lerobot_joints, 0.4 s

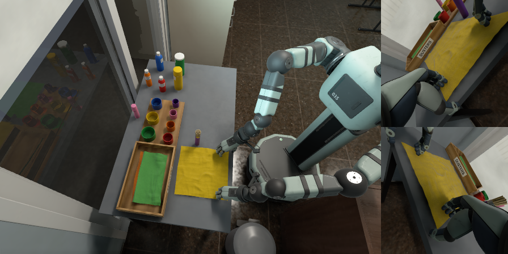R joints 106 -1 37 82 40 12 2, 581 -60 4, -5 0 -100, 99 -11 -5, 50, tips 13 8 104, 18 71 105, 3 71 105, -11 71 103. L joints 82 17 78 45 40 -6 -90, 670 121 4, -4 2 -100, -84 54 5, 50, tips 13 -8 104, 17 -70 105, 3 -71 105, -10 -71 103. Torso joints 726. Base. Camera 912 250 971, -20 -46 -87, -93 37 1
{"right_j1.pos": 105.6, "right_j2.pos": -1.2, "right_j3.pos": 37.1, "right_j4.pos": 81.9, "right_j5.pos": 40.1, "right_j6.pos": 12.3, "right_j7.pos": 2.2, "right_grip.pos": 62, "right_thumb_x.pos": 12.7, "right_thumb_y.pos": 8.3, "right_thumb_z.pos": 104.4, "right_index_x.pos": 17.7, "right_index_y.pos": 70.6, "right_index_z.pos": 105.0, "right_middle_x.pos": 3.0, "right_middle_y.pos": 70.8, "right_middle_z.pos": 104.9, "right_ring_x.pos": -10.8, "right_ring_y.pos": 71.3, "right_ring_z.pos": 102.5, "left_j1.pos": 82.3, "left_j2.pos": 16.7, "left_j3.pos": 78.1, "left_j4.pos": 44.6, "left_j5.pos": 40.2, "left_j6.pos": -6.1, "left_j7.pos": -90.3, "left_grip.pos": 62, "left_thumb_x.pos": 12.8, "left_thumb_y.pos": -8.3, "left_thumb_z.pos": 104.3, "left_index_x.pos": 17.5, "left_index_y.pos": -70.4, "left_index_z.pos": 105.5, "left_middle_x.pos": 3.4, "left_middle_y.pos": -70.7, "left_middle_z.pos": 105.2, "left_ring_x.pos": -10.3, "left_ring_y.pos": -71.3, "left_ring_z.pos": 102.6, "t1.pos": 726.1, "forward.pos": 0.0, "left.pos": 0.0, "turn_left.pos": 0.0}

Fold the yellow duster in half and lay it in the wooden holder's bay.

{"right_j1.pos": 104.9, "right_j2.pos": -1.4, "right_j3.pos": 36.8, "right_j4.pos": 81.4, "right_j5.pos": 39.8, "right_j6.pos": 12.6, "right_j7.pos": 2.1, "right_grip.pos": 62, "right_thumb_x.pos": 12.7, "right_thumb_y.pos": 8.1, "right_thumb_z.pos": 104.4, "right_index_x.pos": 17.6, "right_index_y.pos": 71.0, "right_index_z.pos": 105.0, "right_middle_x.pos": 3.1, "right_middle_y.pos": 71.0, "right_middle_z.pos": 104.9, "right_ring_x.pos": -10.7, "right_ring_y.pos": 71.5, "right_ring_z.pos": 102.5, "left_j1.pos": 81.7, "left_j2.pos": 16.0, "left_j3.pos": 77.6, "left_j4.pos": 43.1, "left_j5.pos": 39.5, "left_j6.pos": -6.7, "left_j7.pos": -90.6, "left_grip.pos": 62, "left_thumb_x.pos": 12.9, "left_thumb_y.pos": -8.2, "left_thumb_z.pos": 104.3, "left_index_x.pos": 17.4, "left_index_y.pos": -70.9, "left_index_z.pos": 105.4, "left_middle_x.pos": 3.5, "left_middle_y.pos": -71.0, "left_middle_z.pos": 105.2, "left_ring_x.pos": -10.3, "left_ring_y.pos": -71.5, "left_ring_z.pos": 102.6, "t1.pos": 726.0, "forward.pos": 0.0, "left.pos": 0.0, "turn_left.pos": 0.0}
